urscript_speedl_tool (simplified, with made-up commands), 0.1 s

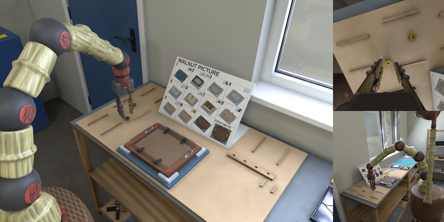R -212 755 1054, 0 100 0, 82 0 57, 36. Camera 1597, -1 58 81, 100 2 0

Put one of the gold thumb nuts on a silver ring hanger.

speedl(in_tool([0.004, -0.004, 0.051, 0.00, -0.03, -0.19]), a=5)
rq_move(185)
